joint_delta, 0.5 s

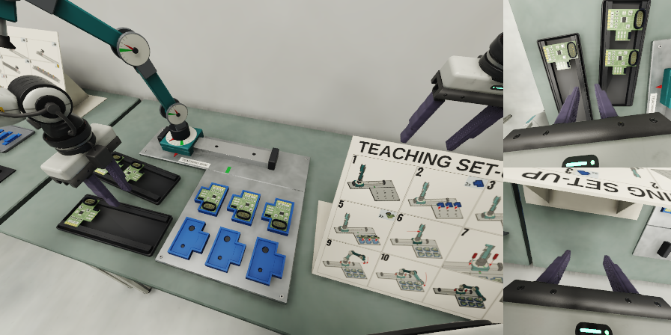R joints 117 77 -104 108 90 -93 54, 443 -423 200, 18 -8 -98, 40 92 0, 78. L joints 105 48 -118 95 -81 72 111, 487 274 61, 0 -1 -100, 92 -39 0, 36. Torso joints 387. Base. Head -7 49. Camera 147 -10 503, 65 -8 -75, -13 -99 0

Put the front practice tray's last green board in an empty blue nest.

R500500500500500500500500 L484569503404504519344500 E500500
